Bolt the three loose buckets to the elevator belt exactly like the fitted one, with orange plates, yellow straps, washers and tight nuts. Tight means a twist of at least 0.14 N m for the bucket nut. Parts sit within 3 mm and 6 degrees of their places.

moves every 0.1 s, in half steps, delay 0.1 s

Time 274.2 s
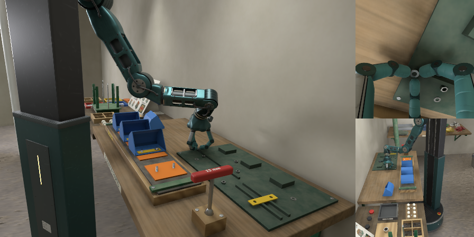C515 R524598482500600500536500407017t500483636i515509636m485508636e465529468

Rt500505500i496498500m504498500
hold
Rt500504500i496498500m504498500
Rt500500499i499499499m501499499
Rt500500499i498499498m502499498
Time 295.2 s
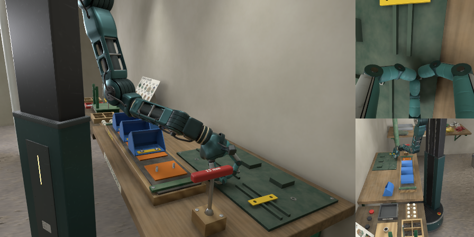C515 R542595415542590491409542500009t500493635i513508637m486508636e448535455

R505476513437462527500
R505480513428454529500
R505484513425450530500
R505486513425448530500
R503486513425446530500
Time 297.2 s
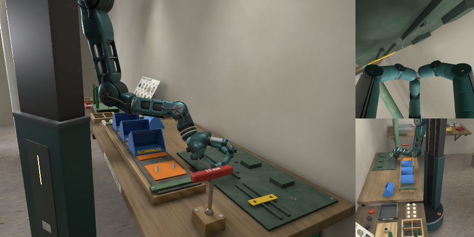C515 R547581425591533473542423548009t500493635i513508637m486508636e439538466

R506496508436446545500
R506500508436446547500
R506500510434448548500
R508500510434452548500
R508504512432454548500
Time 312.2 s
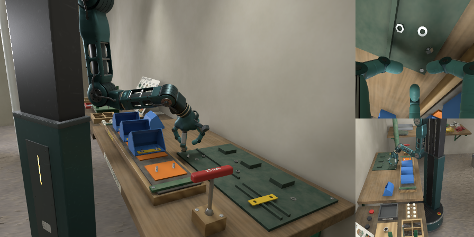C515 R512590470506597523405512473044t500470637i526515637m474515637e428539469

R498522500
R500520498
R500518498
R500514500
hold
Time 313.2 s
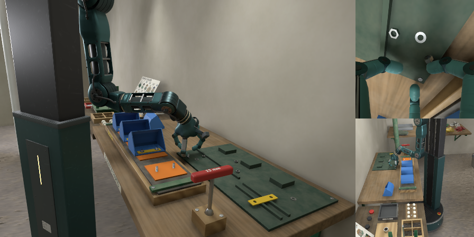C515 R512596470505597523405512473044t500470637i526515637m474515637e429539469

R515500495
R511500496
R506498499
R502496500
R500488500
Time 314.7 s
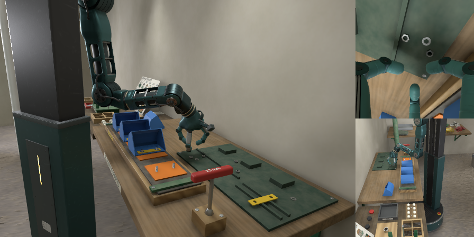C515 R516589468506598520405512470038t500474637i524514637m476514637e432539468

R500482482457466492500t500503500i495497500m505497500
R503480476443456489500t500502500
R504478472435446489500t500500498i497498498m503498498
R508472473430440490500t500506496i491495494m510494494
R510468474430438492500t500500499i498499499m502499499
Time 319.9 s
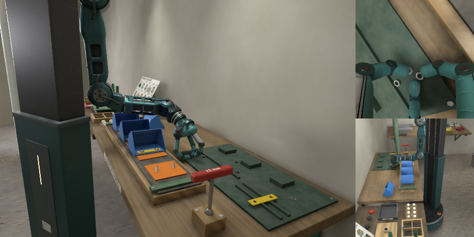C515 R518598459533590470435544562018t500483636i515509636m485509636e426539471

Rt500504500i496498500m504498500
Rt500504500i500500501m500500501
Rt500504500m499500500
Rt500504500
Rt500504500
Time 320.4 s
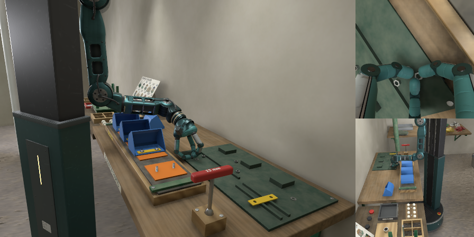C515 R518598459533590470435544562012t500489636i514508637m486508637e426539471

Rt500504500
Rt500500499i499500500m501500500
Rt500501498i497498498m504498498
hold
hold
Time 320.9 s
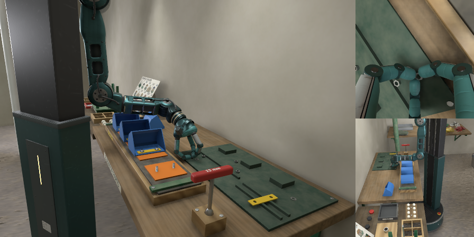C515 R518598459533590470435544562009t500493635i514508636m486508636e426539471

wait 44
R500496500
R502488500498502500500
R510476509495504495500
R521468517490506490500
R538472531481510483500
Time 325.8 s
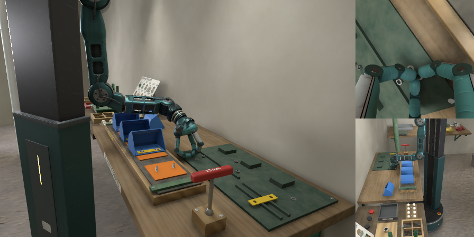C515 R519596460534589468436546562009t500494635i514508636m486508636e426539471

R550484542476514480500
R548498542478514481500
R538510531483510484500
R521516517490506490500
R507518506
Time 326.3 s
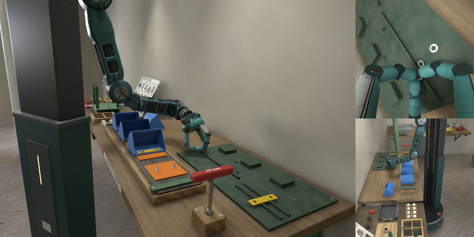C515 R530592468543575449452567557009t500494635i514508636m486508636e442537480

R498516500
R498512500
Rt500497501i498499499m502499499
Rt500492501i500500499m499500499
Rt500489502i502501500m498501500
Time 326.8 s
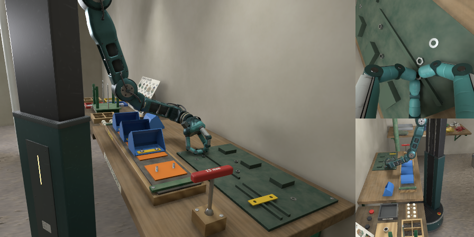C515 R531596469543573447454568557009t500493635i514508636m486508637e446536482

Rt500491501i503501500m497502500
hold
Rm499501500
hold
hold
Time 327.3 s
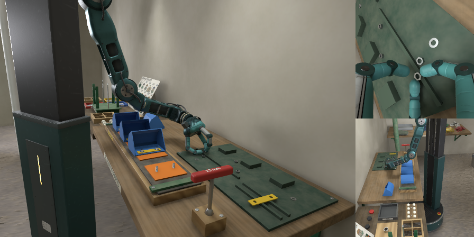C515 R531596469543573447454568557021t500481636i517510636m483510636e446536482

hold
R502502498
R505502497t500503500i498499500m502499500
Rt500505500i496498500m504498500
R502500500t500505500m504498500
Rt500504500i496498500m504498500
Rt500504500i501500500m500500499
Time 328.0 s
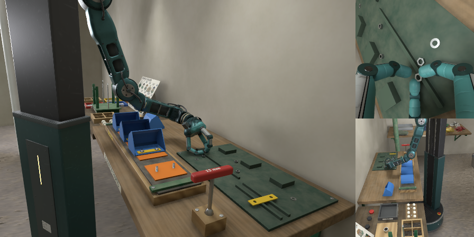C515 R532596469543573447454568557014t500486636i514508636m486508637e447536482

Rt500504501m499500500
Rt500504500
Rt500505500
Rt500505500
Rt500501499i497498498m503498498
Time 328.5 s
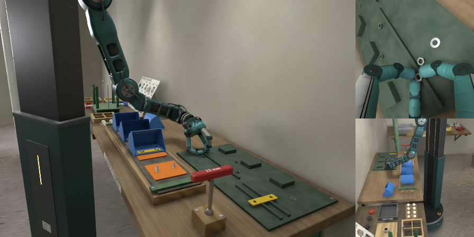C515 R532596469543573447454568557011t500492637i515508637m486508637e447535482

Rt500500498i495497497m505497497
hold
Rt500502499i494497498m505497498
hold
R500498500m505497497
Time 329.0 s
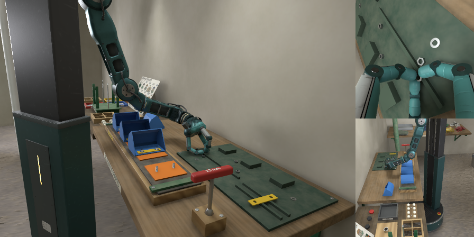C515 R532596469543573447454568557007t500494635i513508636m487507636e447536482

R500492500i495497497
R500484498502502498500t500500499i497498498m503498498
R497472497511510496500
R491462496522520493500
R486460491540536487500t500500501
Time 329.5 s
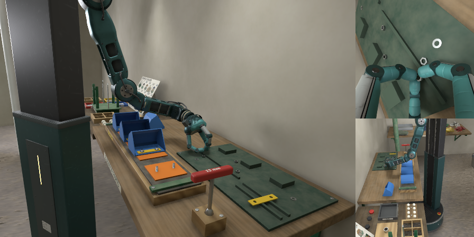C515 R532592469543574449457567561007t500494635i513508637m488507636e445536481

R480462487553550481500
R476468486561562477500
R476474486561568475500
R476478486558572472500t500500499
R476482486554574471500
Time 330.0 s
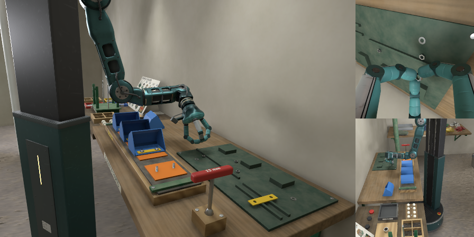C515 R526583466539587470505531595007t500494636i513508637m488507637e443537478

R486482489552574469500t500501499i496498497m504498497
R498482491551570466500
R514480491550568460500i495497497m505497497
R527476492549568456500
R527476490551570456500
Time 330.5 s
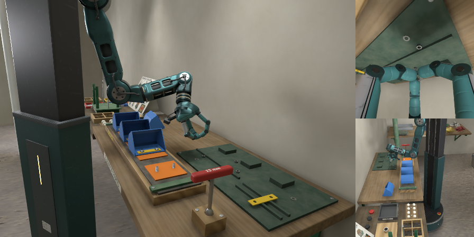C515 R525578464552584484565473571006t500495635i513507636m488507636e443537474

R517478488552572463500
R505484487554576469500
R497488487557578476500
R485494486557578484500
R474498486557578493500
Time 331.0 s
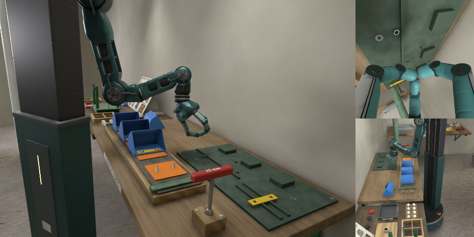C515 R529573460566573479573432493006t500495635i513507636m488507636e440538471

R464502486560578499500
R456504486560576506500
R445508488561574512500
R437510490562572518500
R428512492563568521500
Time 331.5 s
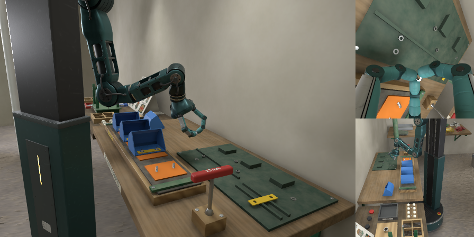C515 R518574457548585480538459417006t500495635i513507636m488507636e436539468

R426512493565564523500
R430512494567562519500i496498498m504498498
R437512496569562514500i497498498
R448514496572562506500
R458514497572558500500
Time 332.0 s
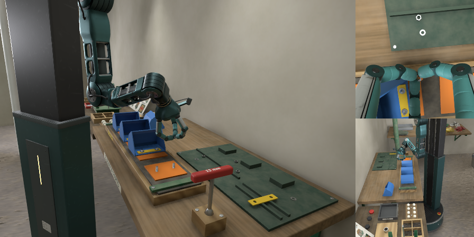C515 R498577456529594515482521404006t500495635i513508636m488507637e426539469

R463518500567548495500i496498497m505497497
R469522503557538494500t500501499i495497497
R477522509536524496500t500500499i497498498m503498498
R487520511517510498500
R494512509506502499500
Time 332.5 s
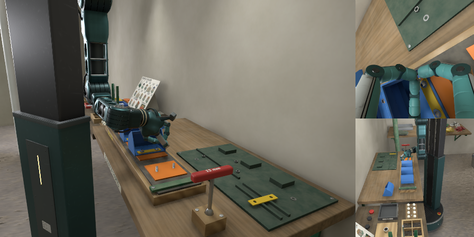C515 R489582458546574549451567445006t500495635i513508636m488507636e421539476

hold
R500500500500500500500
hold
R498500500t500500501
R489504502
R479508501498500500500
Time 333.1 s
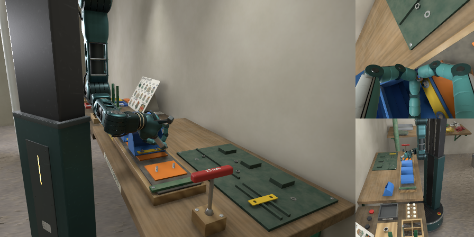C515 R488583459546573551451569447007t500494635i513508636m488507636e421539476

R477512503
R481514504
R491510504
R498504502t500501500i496498498m504498498
Rt500501499m504498497
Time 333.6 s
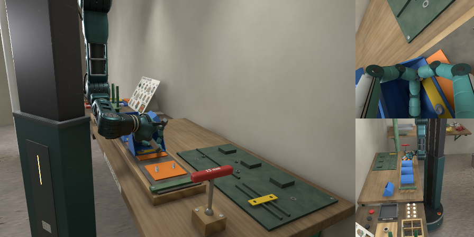C515 R484586459547573550451568446007t500494635i513508636m488507636e420539478

hold
Rm503498498
R500502500t500499500i497498498
R500506498
R500508498
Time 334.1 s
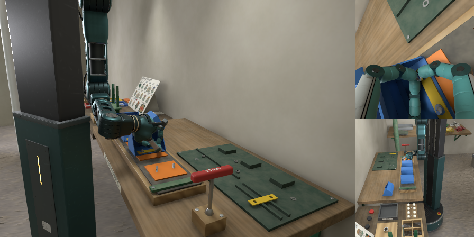C515 R483586459546573550451568446006t500495635i513508636m488507636e420539478

R500506500
R500504500
Rt500501500
R500502500i496498498m504498498
R500502500t500501499m504498497
Rt500501499i495497497m505497497
hold
Ri497498498m503498498
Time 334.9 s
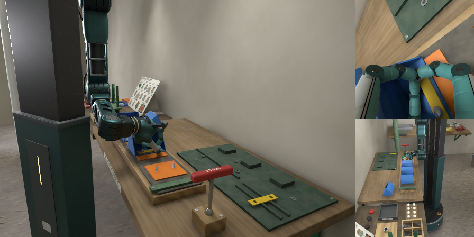C515 R484587459546573550451568446008t500494635i514508637m487508637e420539478

Ri499499500m501499500
Rt500499500i501500500m499500500
Rt500498500i501501500m499501500
Rt500497500i502501500m498501500
Rt500497500i502501500m498501500
Rt500493501i505503500m495503500
Rt500489502i504502500m495503500
R500500500t500488501i501501500m495503500
Rt500489502i498499500m495503501
Rt500491503i497498500
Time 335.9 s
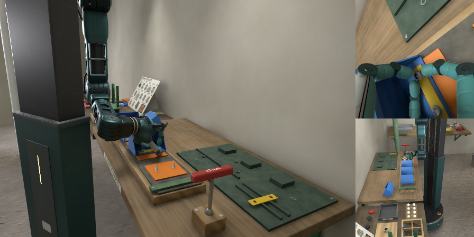C515 R483587459546573550451568446020t500486634i518511636m483510636e421539478

Rt500497503i500500499m500500501
R501500504t500501501i498499498m503499499
R500500502t500503500i497498498m505497498
Ri497498498
R500498500
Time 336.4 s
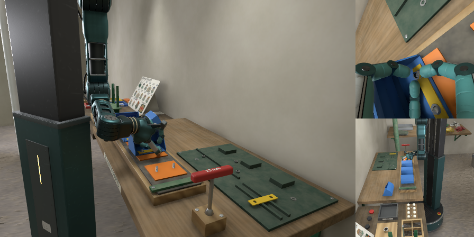C515 R483587458547573550451569446019t500483635i515509635m483510635e421539477

R499494496t500497502i501501502m500500502
R504480484
R513466472t500495501i504502502m497502502
R535456465491502504500
R559452466482504508500
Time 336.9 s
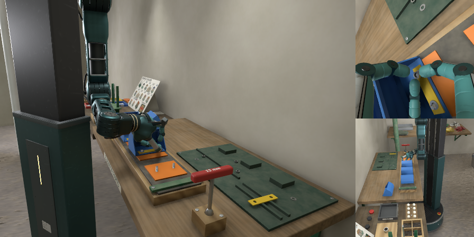C515 R484583455546573550451568446020t500481636i515509636m484509636e422539475

R589460477473506512500
R615472491463510516500
R629484503457510517500
R631492509455512516500
R630502513453512516500
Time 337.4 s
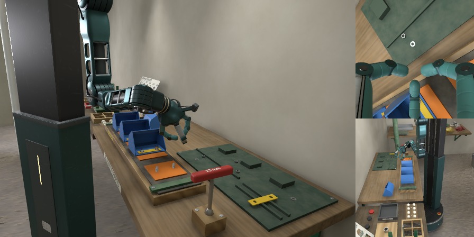C515 R509575450537589525439544433024t500479636i518510637m482510637e428539467

R630510515453512518500
R629518519453512518500
R627524521455510516500
R611532519460510515500
R597538516464508514500
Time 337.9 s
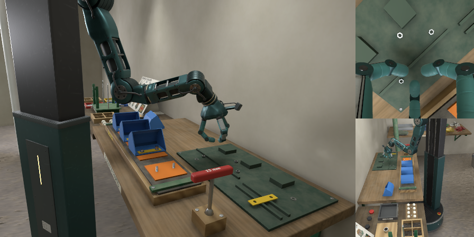C515 R544578453521596481428502430024t500479636i518510637m482510637e455533464

R579542514469506511500
R559544511478504507500
R536542506485502505500
R514534501
R502524498
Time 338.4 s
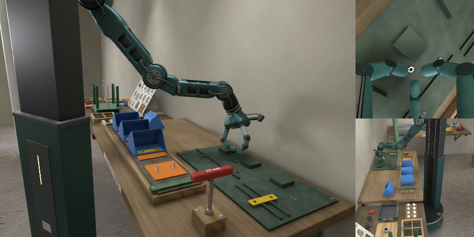C515 R564589456510590457425478437024t500479636i518510637m482510637e480518470

R498510498500500500500
hold
hold
R500502500
hold
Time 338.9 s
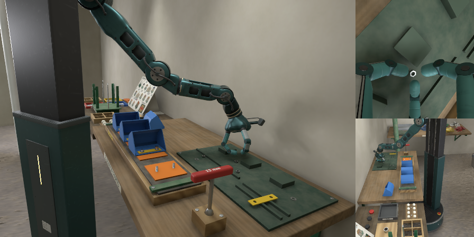C515 R564591455510589456425478437024t500479636i518510637m482510637e481518470

hold
R491506494500502500500
R482516488500506500500
R481526485
R488530489500504500500
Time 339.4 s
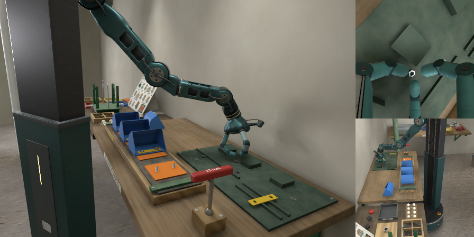C515 R562593454509589456424478439024t500479636i518510637m482510637e480519470

R493528494
R498518498
hold
hold
Rt500499501m499501501
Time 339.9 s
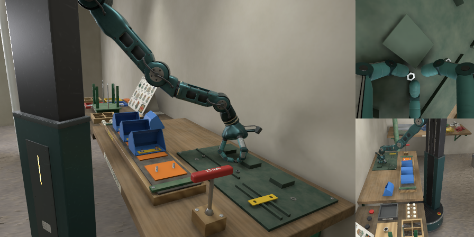C515 R560598453508589456423478440024t500480636i518510637m483510636e481518469

Rt500503501i497499500m502499501
Rt500505501i496497500m504498501
hold
R498504500t500504500i495497500m504498500
Rt500499500i495497500m500500501
hold
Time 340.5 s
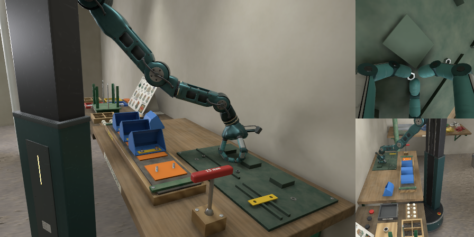C515 R560598453508589456423478440013t500484637i512507637m486508637e481518469

Ri495497500
Ri495497500
hold
Rt500501500i499499499m501499500
Rt500503499i497498497m504498498
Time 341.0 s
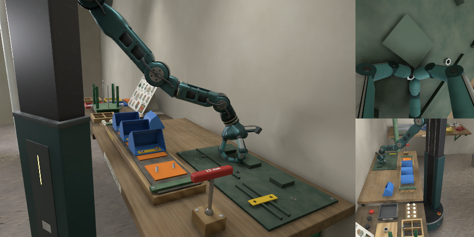C515 R560598453508590456423478440009t500484636i506504637m486508636e481518469

hold
hold
hold
R500496500
R498488500498500500500
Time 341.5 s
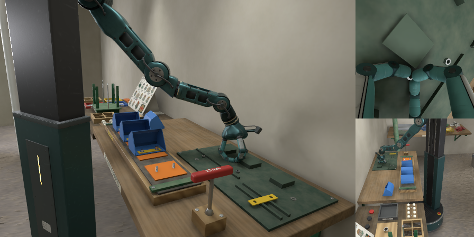C515 R560598453508590456423478440007t500484636i504502634m487508636e480518469

R493478496496500499500i501500500
R481472492492498498500m503498498
R459470480481494496500
R438476474473492494500
R431492470469492493500
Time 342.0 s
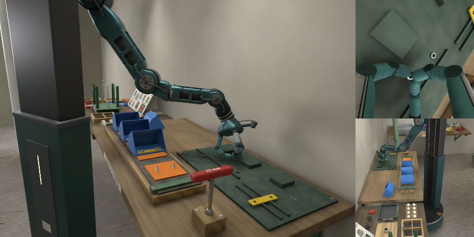C515 R554592449512584448424474440007t500484637i504502634m487508636e471525470

R437506471471492493500
R459518480479494495500
R484526490
R497522497
R500514498498500500500t500502499m502499499
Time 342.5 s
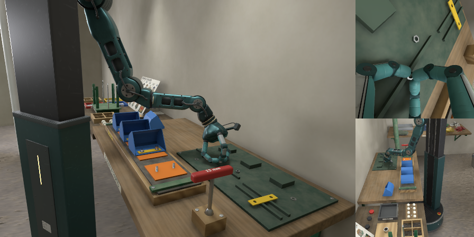C515 R543595444518573434426466442007t500484637i504502634m487508637e454534471

R500506500t500501500m501500500
Rt500499500m499500500
Rt500498500i501501500m499501500
Rt500497500i502501500m498501500
Rt500497500i503502500m497502500
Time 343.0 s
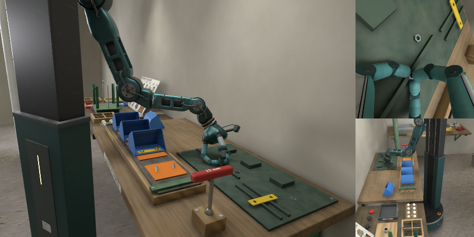C515 R543596444518573434426466442009t500483637i505503634m486508637e455534471

Ri510506501
Rt500500499i510506502m499501500
Rt500501500
hold
hold
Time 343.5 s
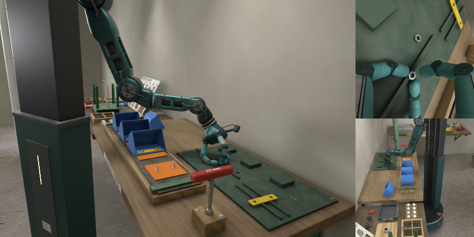C515 R543596444518573434426466442020t500481637i515509636m484510637e455534471

hold
R500500498
R501500494t500504500i498499501m503498500
Rt500506500i496498501m505497500
Ri496498500
Rt500500499i495497500m500500499
Rt500499499i495497500m500500499
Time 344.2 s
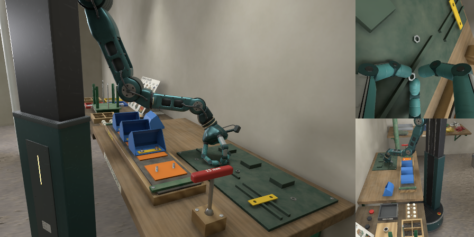C515 R543596443518573434426466442014t500485638i513507637m486508638e455534471

Ri495497500
Ri495497500
Ri495497500
Rt500502499i498499498m503498498
Rt500504498i498499496m505497497
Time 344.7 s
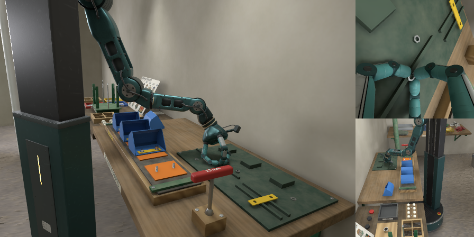C515 R543596443518573434426466442009t500484637i506503637m486508637e455534471

hold
R500492500t500504498i498499498m505497497
R500482500
R498466500498498502500
R496448499495494503500
